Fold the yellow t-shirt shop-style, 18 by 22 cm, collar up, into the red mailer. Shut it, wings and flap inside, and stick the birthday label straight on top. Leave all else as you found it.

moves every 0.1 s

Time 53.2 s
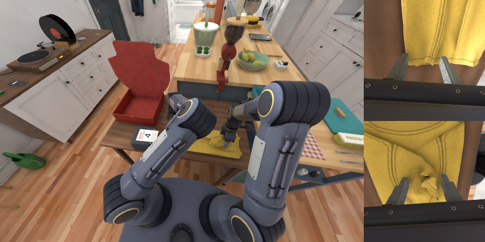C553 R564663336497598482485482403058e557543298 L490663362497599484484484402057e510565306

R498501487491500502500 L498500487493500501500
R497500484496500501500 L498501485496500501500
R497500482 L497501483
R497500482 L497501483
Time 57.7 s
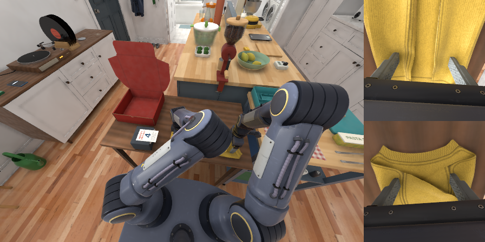C553 R576668337500600500484500401092e564543297 L497668349500600500484500401091e515560291

hold
R499500499500500500509 L500500499500500500509
hold
hold
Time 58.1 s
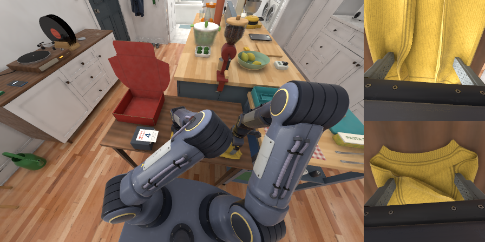C553 R576668337500600500484500401110e564543297 L497668349500600500484500401110e516560291

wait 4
L499500500
hold
hold
R500496499 L499496499
R500491500500500500497 L498492499
R499486501500498500500 L496490500496500500500
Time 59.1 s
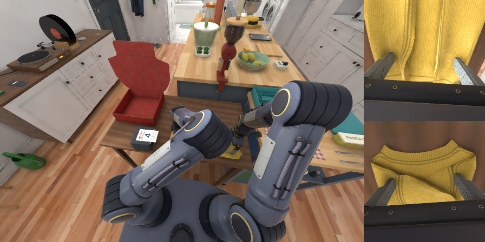C553 R576666337500600500484500401110e564542296 L497667349500600500484500401110e515559290

R498482502500495499495 L493489500492500501500
R498475503500492499500 L489491499490500502500
R497470505500489500492 L488494495490500502500
R496472507500486500500 L488497490493500501500
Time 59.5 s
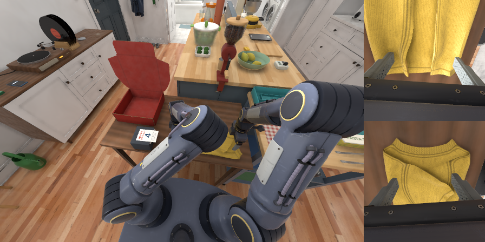C553 R575657338500600500496500400098e564538289 L493663348498599486484486402110e513560295

R495478509500485500493 L490498486
R494482509500485500500 L493500484
R494483509500484500493 L495500484
R493485510500484500500 L497499485
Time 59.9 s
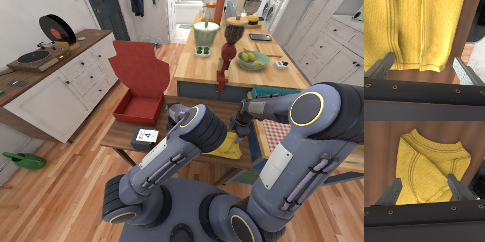C553 R573648343500600500519500402084e565536286 L490663342498599484485484403110e513558293

R493486510500484500494 L498497487501500500494
R493488510500484500500 L499490491502500500500
R492490511500484500493 L501481494504500500478
R491491512500484500500 L503473497505500499500
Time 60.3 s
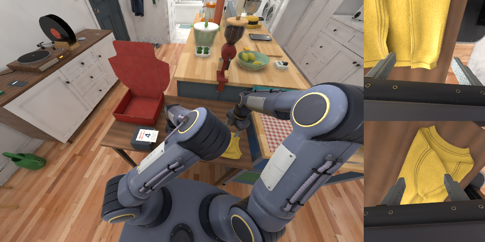C553 R570643348500600500542500409071e565536286 L490659338498599488485487402096e512554286

R491493512500485500494 L504468499506500499474
R491495512501485500500 L505464502507500499500
R491496510500487500500 L506463503507500499486
R493497508500490500500 L507467504505500499500
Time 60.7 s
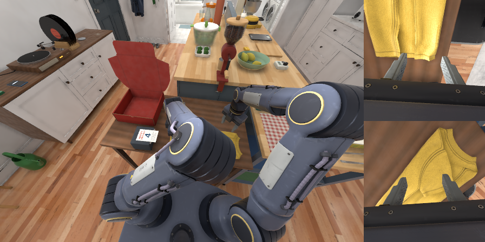C553 R566641353500600500561500421065e565537288 L492644339500600498484497401060e508547274

R495499506500493500500 L507472504
L504482502501500500500
R499499500501499500497
hold
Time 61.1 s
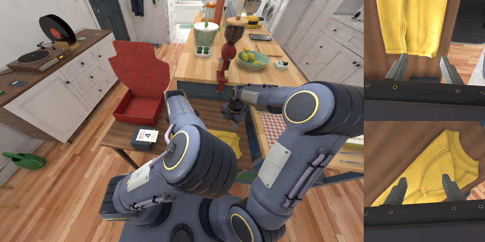C553 R565641354500600500566500425065e565538289 L494636340500600500484500401060e507545269

hold
hold
hold
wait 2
L500500500
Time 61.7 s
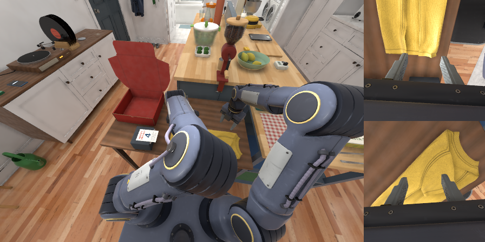C553 R565641354500600500566500425062e565538289 L494636340500600500484500401060e507546269

L503502501500500498500
L507506502501499495500e493496507
L513510504502498492500e489493510
L519512506502496488500e487492513
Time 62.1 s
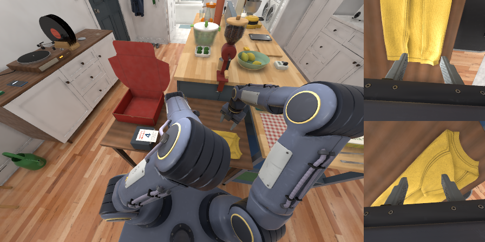C553 R565641354500600500566500425062e565538289 L499639342509600501487503401060e505544272

L524513508503495485500e485491517
L527513510504492483500e480490519
L529511511504489482500e476489520
L531507513505486480500e471489522
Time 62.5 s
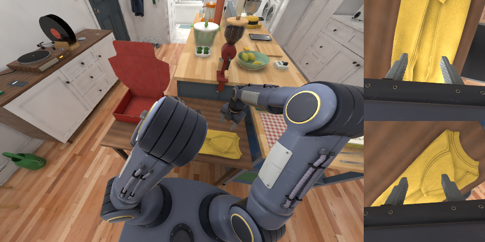C553 R565641354500600500566500425062e565538289 L511645346532594509501509400060e497540280

L528502514505483480500e468488521
L525498514504480480500e464489521
L519494513503477482500e462490518
L512490512501475485500e459490516
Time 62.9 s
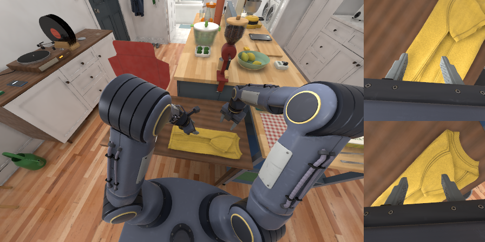C553 R565641354500600500566500425062e565538289 L521644353551581528535510407060e482535288

L502489509499473488500e457491513
L493491505496472491500e458494510
L483495500494471495500e460496506
L475499494492471498500e463497503
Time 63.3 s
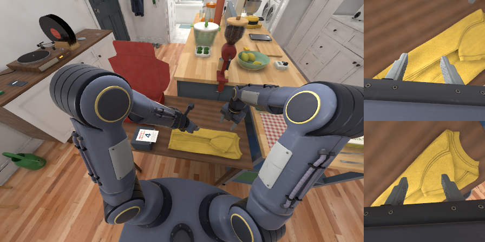C553 R565641354500600500566500425062e565538289 L517641354544579543571498430060e464532292

L469502488490472501500e465498501
L467503483489475504500
L467502480489477505500e471499498
L469502476490480506500e476499496
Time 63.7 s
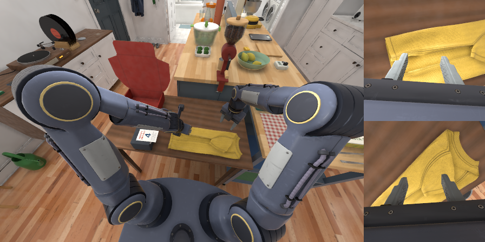C553 R565641354500600500566500425062e565538289 L503642347524587543592494461060e450532291

L472501475491483506500e480500495
L476500477492486505500e483500495
L479500480493489505500e487501495
L484499484495492504500e491501496
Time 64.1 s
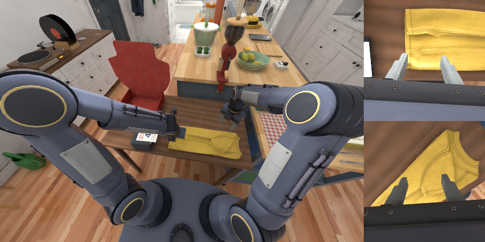C553 R565641354500600500566500425062e565538289 L493642338509593536598498480060e442531288

L489499488496494503500e494500498
L494499493e497500500
L498500497499499501500e499501500
Le500501500
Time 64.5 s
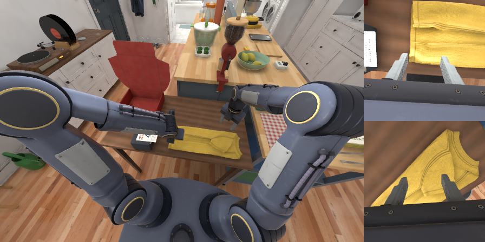C553 R565641354500600500566500425062e565538289 L491642336505594534599500485060e440531287

hold
L500499499
R499500500
R494500502500498500500 L500501499
R489500504500497500500 L500502499
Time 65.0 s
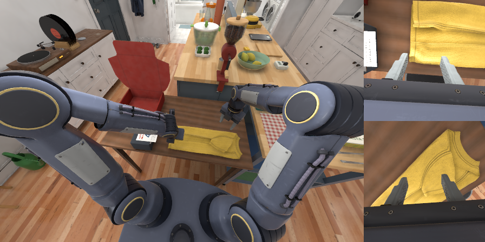C553 R564641355500600500567500425062e565538290 L491642336505594534599500485060e440531288

R483499506500495500500 L500504499
R477500508500492500500 L499505499
R471501510500490500500 L499506499
R467501511500489500500 L500507500
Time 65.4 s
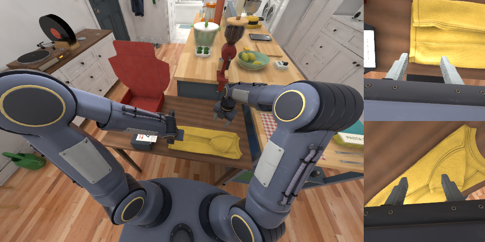C553 R555641359500600500574500433062e561540293 L491645335505594534599500485060e442532289

R465502511500488500500 L500507500
R466502510500488500497 L500507499
R466503509500489500500 L500508499
R466503508501489500500 L500508499
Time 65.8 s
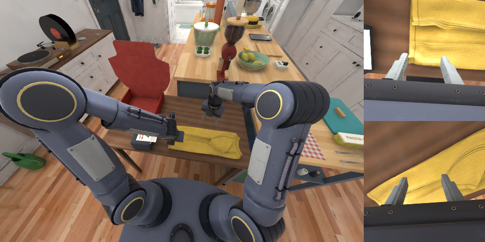C553 R540642363500600500585500447059e555543298 L491648336505594534599500485060e444532292

R466504507501488500500 L500508499
R467504506500488501500 L500508499
R468505505500488501500 L500507499
R468506504500489500500 L500507499
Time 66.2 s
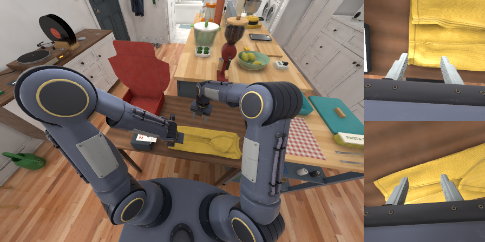C553 R526644366500600500593500463059e548546302 L491652335505594534599500485060e447533294

R468507502500490500500 L500507499
R467508501500492500500 L500508499
R470511501501494500500 L500508499
R470515500501495501500 L500508500
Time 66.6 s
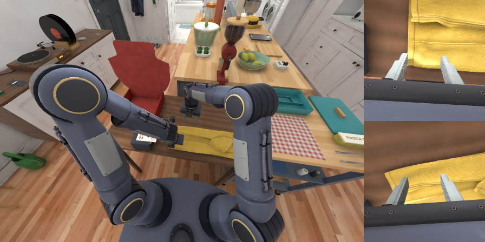C553 R512649368501600500597499475059e541551306 L491655335505594534599500485060e451534297

R471518498500495501500 L500508500
R471521497500495500500 L500507499
R475519497500496500500 L500506499
R480515496500497500500 L500505499
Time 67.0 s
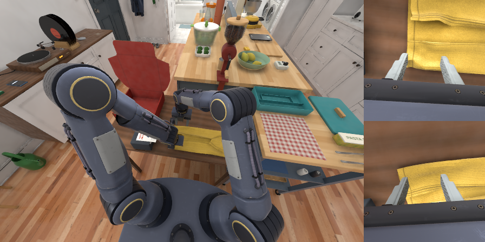C553 R500657367500600500598500482059e533557310 L491659336505594534599500485060e454535299

R487511497501498500500 L501503499
R491508497501498500500 L500502499
R496503498 L500501499
hold
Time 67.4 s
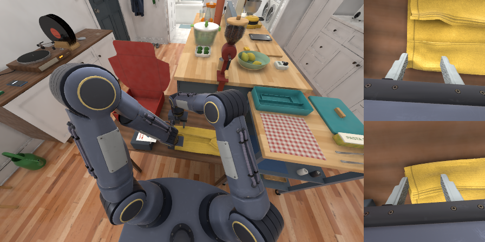C553 R496661366500600500599500484059e530559310 L491660336505594534599500485060e456535300

hold
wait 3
L501500500
R501499499
hold
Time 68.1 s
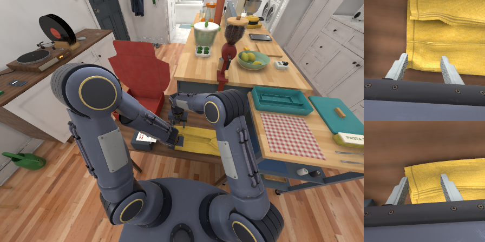C553 R496661366500600500599500484059e530559310 L491660336505594534599500485060e456535300

hold
R501501499
R501505499 L501504499
R501510499 L501510499
R501511499 L501512499
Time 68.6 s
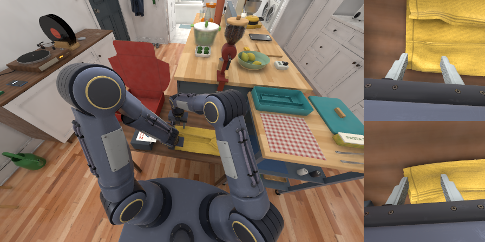C553 R496663366500600500599500484059e530560311 L491662336505594534599500485060e458536302

R501511499 L501511499
R501509499 L501509498
R501507499 L501507499
R501505499 L501505499500500500497
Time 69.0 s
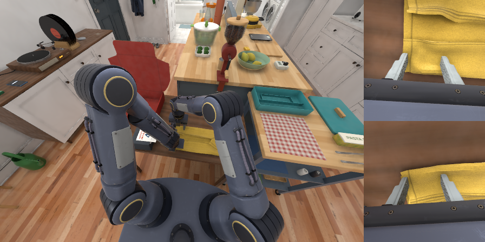C553 R496667366500600500599500484059e529562312 L491667336505594534599500485060e462538305

R501504499 L501503499
hold
L500501499
R501501499500500500490 L500502499500500500490
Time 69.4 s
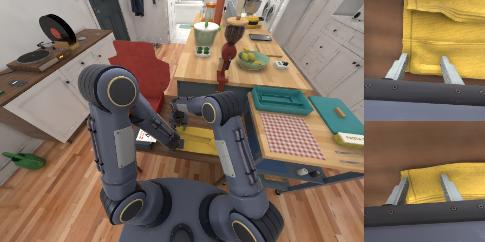C553 R496668366500600500599500484059e529562313 L491667336505594534599500485060e463539306

hold
hold
R500501499500500500497
L500501499499500499490
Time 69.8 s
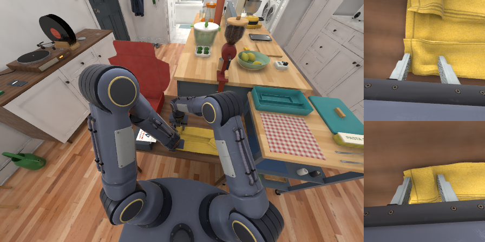C553 R496668366500600500599500484047e529562313 L491667336505594534599501485050e463539306

L501501499499500499497
R500501499500500500490 L501501499500500500490
L501501499500500500490
L501501499500500499490
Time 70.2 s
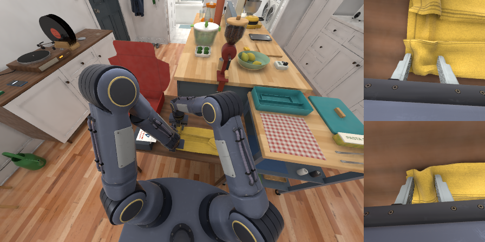C553 R496668366500600500599500484038e529562313 L491667336505594534599501484047e463539306

L500501499500500499490
L500501499499500500503
L500501499499500500500
hold
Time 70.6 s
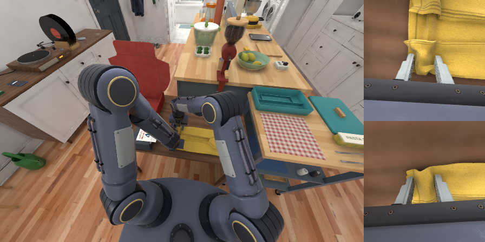C553 R496668366500600500599500484038e529562313 L491667336505594534599500484038e462539306

hold
R500501499500500500490 L500501499500500500490
hold
hold
